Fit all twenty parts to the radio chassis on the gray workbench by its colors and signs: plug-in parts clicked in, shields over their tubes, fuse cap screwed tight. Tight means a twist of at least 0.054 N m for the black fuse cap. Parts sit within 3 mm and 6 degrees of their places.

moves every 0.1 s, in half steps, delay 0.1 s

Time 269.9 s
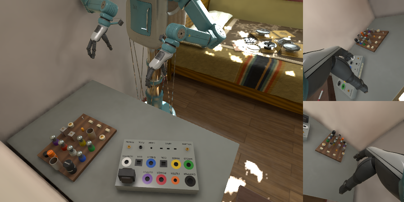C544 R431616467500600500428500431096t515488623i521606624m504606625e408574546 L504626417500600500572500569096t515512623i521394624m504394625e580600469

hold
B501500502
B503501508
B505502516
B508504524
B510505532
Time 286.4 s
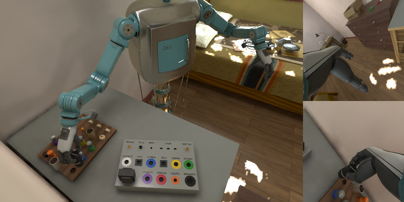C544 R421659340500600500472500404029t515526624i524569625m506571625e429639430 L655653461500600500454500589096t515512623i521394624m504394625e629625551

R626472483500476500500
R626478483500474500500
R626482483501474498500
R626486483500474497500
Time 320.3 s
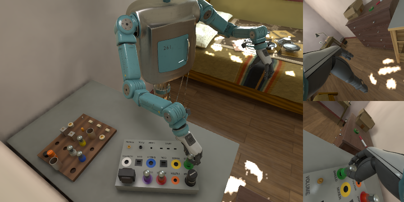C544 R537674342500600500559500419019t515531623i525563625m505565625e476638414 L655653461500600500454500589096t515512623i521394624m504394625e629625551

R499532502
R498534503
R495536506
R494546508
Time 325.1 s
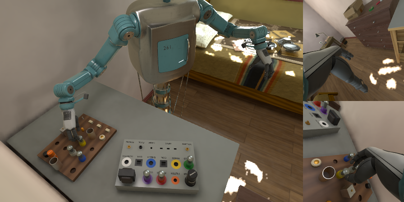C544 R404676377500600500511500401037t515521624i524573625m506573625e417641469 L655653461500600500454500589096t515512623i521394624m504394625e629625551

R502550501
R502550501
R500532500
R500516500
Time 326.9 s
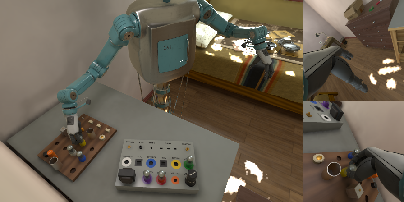C544 R404685378500600500511500401019t516531624i524565625m505566625e420643469 L655653461500600500454500589096t515512623i521394624m504394625e629625551

R537438468500498500500t502523491i498486496m501486495
R564442449500496500500
R585454434500494500500t501524491
R600468428501492498500
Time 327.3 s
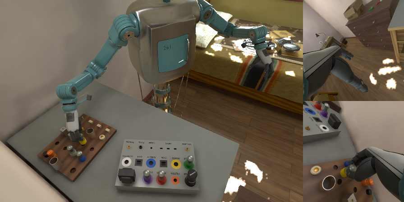C544 R411674372500600500512500401020t515530624i524565625m506566625e417641464 L655653461500600500454500589096t515512623i521394624m504394625e629625551

R609478430501492498500t502528489i498485495m499485494
R613484435500492500500t503532486i498483494m499483492e530506425
R616486440500492500500t504535484i497482493m499481491
R618486444498492499500
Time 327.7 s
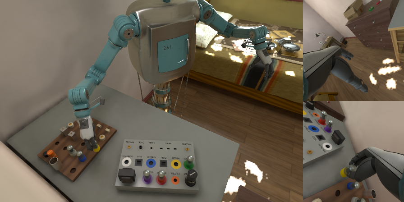C544 R434668357500600501518501402020t515531624i525565625m506566625e421641448 L655653461500600500454500589096t515512623i521394624m504394625e629625551

R620488451498492499500
R623488458498492499500
R625488465498492499500
R627486469498492499500
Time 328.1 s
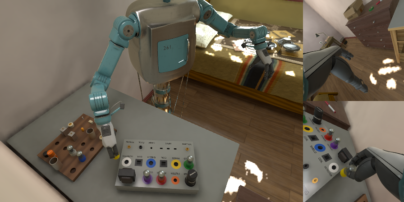C544 R459666347500600501523501403020t515530624i524564625m507565625e431642433 L655653461500600500454500589096t515512623i521394624m504394625e629625551

R629488476500492500500
R629488483500492500500
R628488490498492499500
R631492497500492497500
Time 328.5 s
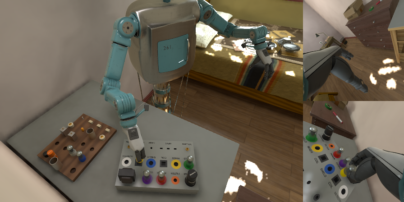C544 R486663341499600501529501404020t515530624i524564625m507565625e446642422 L655653461500600500454500589096t515512623i521394624m504394625e629625551

R632500502500492497500
R621514507500492500500
R604532509500494500500
R572540507498496499500
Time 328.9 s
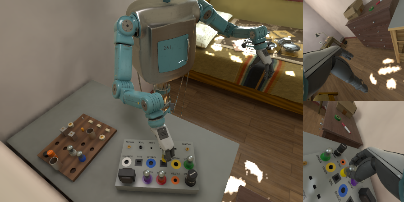C544 R513663341500600501534501406020t515530624i524564625m507565625e463641417 L655653461500600500454500589096t515512623i521394624m504394625e629625551

R535538504498498499500
R509530502
R500516500
R500506500
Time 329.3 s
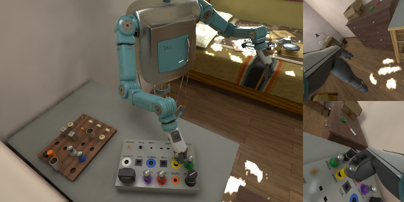C544 R523671342500600500536501407020t515530624i524564625m507565625e469642418 L655653461500600500454500589096t515512623i521394624m504394625e629625551

hold
hold
hold
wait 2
R500506500
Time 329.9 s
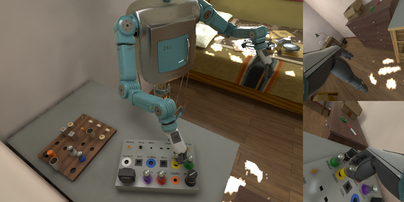C544 R523672342500600500536500407020t515530624i524564625m507565625e469643418 L655653461500600500454500589096t515512623i521394624m504394625e629625551

R498514499
R498524499
R500528500
R500532503
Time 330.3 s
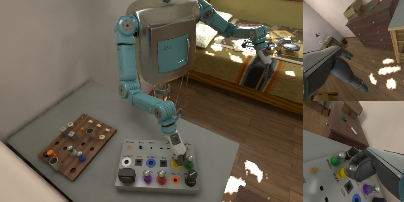C544 R523675342500600500536500407020t515530624i524564625m507565625e469643419 L655653461500600500454500589096t515512623i521394624m504394625e629625551

R500532503
R496534505
R495542506
R495544506m499483493 L501502496
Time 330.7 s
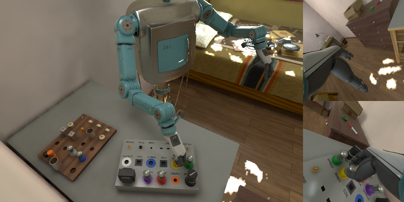C544 R523678342501600498536498407019t515530624i524564625m507565624e469644420 L655653462500600500454500589096t515512623i521394624m504394625e629625551

hold
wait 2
R496524502t502519494i499491498m499491497
R498508499t501500500i500499500m500499500
R498504499t500499500i500501500m500501500
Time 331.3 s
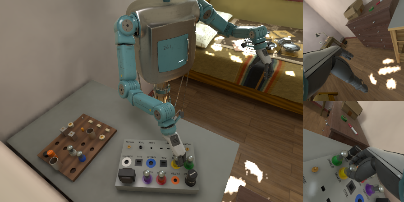C544 R523678342501600499536498407020t515530624i524564625m507565624e469644420 L655654462500600500454500589096t515512623i521394624m504394625e629626551

R498504499t500499500i500502500
R500502500t500499500i500502500m500502500
R500494500t500498500i500502500m500503500
R500476500t500493500i499507500m500507500
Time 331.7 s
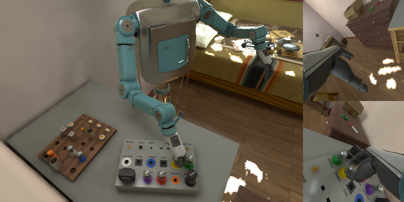C544 R523678342500600500536500407025t515527624i524567625m507567624e469644420 L655653461500600500454500589096t515512623i521394624m504394625e629625551

R496454499m500507500
R483426499500502500500i500504500m500503500
R464408500500506500500
R433412502500514500500m500499500
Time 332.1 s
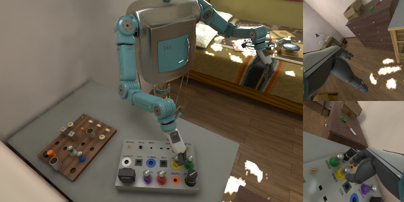C544 R521669342500600500535500406037t515521624i524573625m507574625e468642418 L655653461500600500454500589096t515512623i521394624m504394625e629625551

R405432503502520501500
R385454505502522501500m500500501
R376468504500524500500
R374480507500524500500
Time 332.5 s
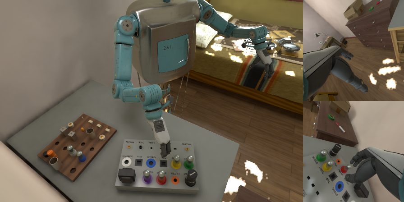C544 R503654343500600500523500403038t515520624i524573625m507573625e459641416 L655653461500600500454500589096t515512623i521394624m504394625e629625551

R373488509502526501500
R373496511502526501500
R373500514500526500500
R372504516500524500500
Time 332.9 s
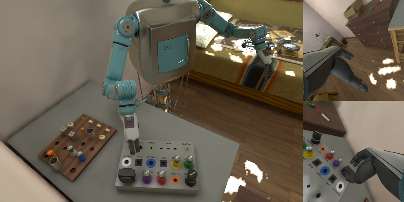C544 R477651344500600500505500400038t515520624i524573625m507573625e445641422 L655653461500600500454500589096t515512623i521394624m504394625e629625551

R374506517502524501500
R375510518502526501500
R377516519502526501500e466506542
R376522521500526503500
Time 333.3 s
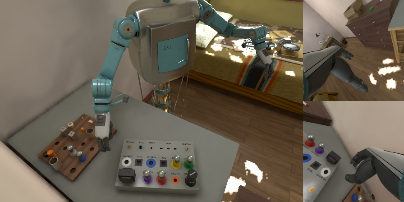C544 R450652348501600500487501401038t515520624i524573625m507573625e433642430 L655653461500600500454500589096t515512623i521394624m504394625e629625551

R377530522499524502500
R382542523500524500500
R392556523502522501500
R414574520500518503500
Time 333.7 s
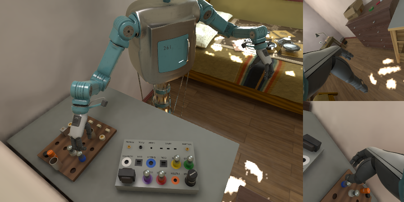C544 R424658353501600500469500405038t515520624i524573625m507573625e427643440 L655653461500600500454500589096t515512623i521394624m504394625e629626551

R439584514499512502500
R468570509500508500500
R490544503
R500522500
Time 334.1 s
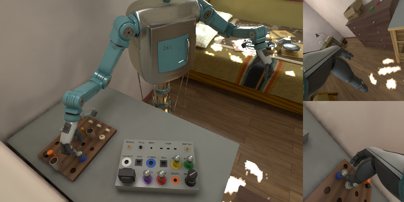C544 R410673356501600500460501408038t515520624i524573625m507573625e428646447 L655653461500600500454500589096t515512623i521394624m504394625e629625551

R502510501
R500504500
hold
hold
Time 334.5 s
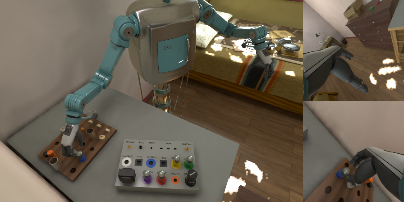C544 R410676356501600501460501408038t515520624i524573625m507573625e428646447 L655653461500600500454500589096t515512623i521394624m504394625e629625551

hold
hold
R501526498
R501550498499500502500
R501550498
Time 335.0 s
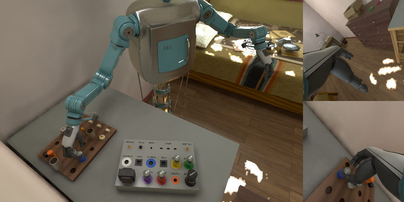C544 R410680356501600501460501408038t515520624i524573625m507573625e429647448 L655653461500600500454500589096t515512623i521394624m504394625e629625551

R500532500
R502516501
hold
hold
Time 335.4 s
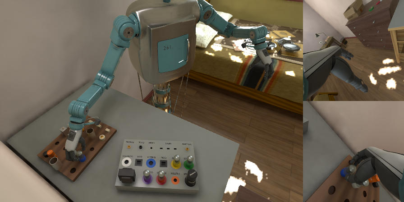C544 R410686356500600500460500408038t515520624i524573625m507573625e431648449 L655653461500600500454500589096t515512623i521394624m504394625e629625551

hold
Rt500505500i500495500m500494500
Rt500510500i500490500m500488500
Rt500511500i500489500m500488499
Rt500509500i500496500m500494499
Rt500499500m500498499
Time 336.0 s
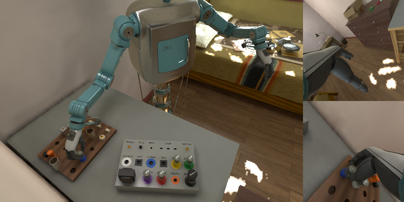C544 R410686356500600500460500408023t515527624i524565625m507565626e431648449 L655653461500600500454500589096t515512623i521394624m504394625e629625551

Rt501514496i499495498m499492497
Rt503527490i498487496m499485494
Rt504538483i497482493m499480490
R500488500t504536484i497483494
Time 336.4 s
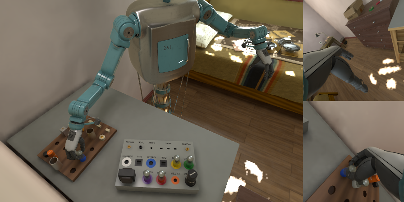C544 R410686356500600500460500408021t515528624i524563625m506564626e431648449 L655653461500600500454500589096t515512623i521394624m504394625e629625551

R500468500t504536484i497482494m498479491
R516448495500496500500t503530488i497486495m497482492
R545436487500490500500t502525490i497488496m498484493
R577436478500482500500t502525491m500485494
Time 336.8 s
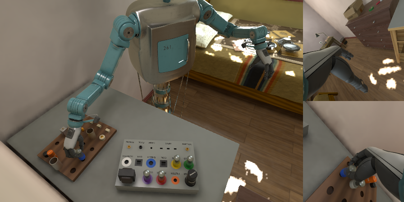C544 R411680355500600500461500408019t515529624i525562625m505564626e430647448 L655653461500600500454500589096t515512623i521394624m504394625e629625551

R602448472500476500500t502524491i498489496
R617464471501474498500
R625474475501472498500t502528490i498487496m500484493
R627480479500472500500t503531487i497485495m500482492
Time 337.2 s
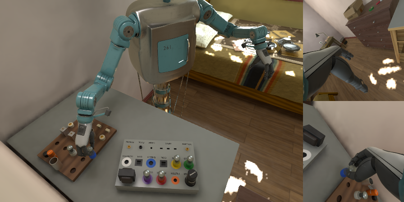C544 R431669350500600500475500403020t515529624i524563625m505564626e432647441 L655654461500600500454500589096t515512623i521394624m504394625e629625551

R629482480500472500500t503535484i497483493m500480490
R629482483501470498500i497483494
R628482484500470497500t503535485i497484494
R628488490498472499500t504534485
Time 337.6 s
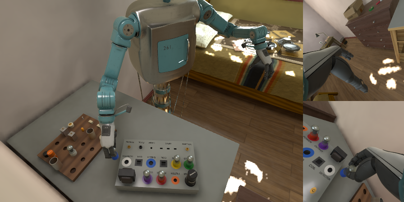C544 R458665346499600500496500400019t515529624i525562625m508564626e440646433 L655653461500600500454500589096t515512623i521394624m504394625e629625551

R630494494498472499500t504533486i496485494m497481491
R620508498500472500500t504532487i497486495m497482492
R601526499501476498500t504531488i497487495
R570538501501484498500t504527490i497488496m499484493
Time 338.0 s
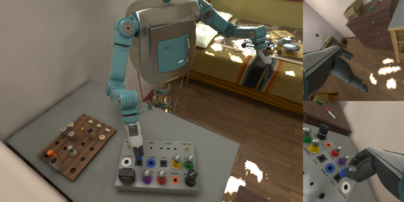C544 R485664344499600500517500401019t514529624i524562625m507564626e451646426 L655654461500600500454500589096t515512623i521394624m504394625e629625551

R533538500t504528490
R510530500498498499500t503527490i497489496
R500516500t502521493i498491497m499487495
R500506500
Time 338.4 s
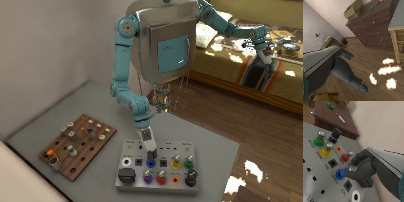C544 R495671344500600500524500403020t515528624i524562625m507564626e455648427 L655653461500600500454500589096t515512623i521394624m504394625e629625551

Rt502522493
Rt502523492i498490496m499486494
Rt503524491i498489496
Rt503525491m499485493
